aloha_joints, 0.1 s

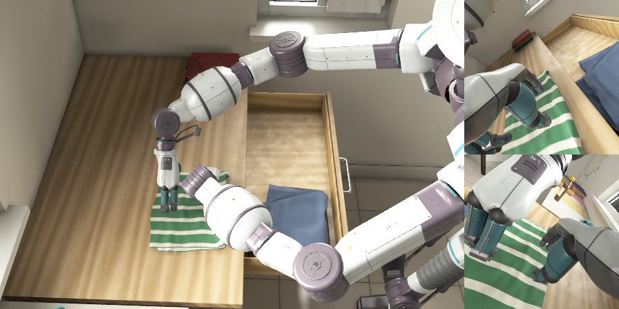R joints 92 24 -88 53 116 -59 -73, 853 -73 176, 1 0 -100, 4 100 1, 66, tips 22 15 153, 30 101 154, 6 101 154. L joints 84 24 -80 77 95 -56 -50, 728 -66 174, 0 -1 -100, 3 100 -1, 65, tips 21 -15 153, 30 -101 155, 6 -101 155. Torso joints 496. Base. Camera 682 1061 1618, -1 -67 -74, -100 1 1
[1.468, 0.423, -1.396, 1.345, 1.654, -0.975, -0.868, 0.55, 0.021, -0.015, 0.153, 0.030, -0.101, 0.155, 0.006, -0.101, 0.155, 1.609, 0.420, -1.533, 0.927, 2.024, -1.025, -1.266, 0.55, 0.022, 0.015, 0.153, 0.030, 0.101, 0.154, 0.006, 0.101, 0.154, 0.496, 0.000, 0.000, 0.000]

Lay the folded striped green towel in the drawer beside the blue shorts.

[1.465, 0.421, -1.397, 1.341, 1.652, -0.972, -0.870, 0.55, 0.021, -0.015, 0.153, 0.030, -0.101, 0.155, 0.006, -0.102, 0.155, 1.606, 0.417, -1.532, 0.921, 2.023, -1.024, -1.269, 0.55, 0.022, 0.015, 0.153, 0.030, 0.101, 0.154, 0.006, 0.101, 0.154, 0.496, 0.000, 0.000, 0.000]
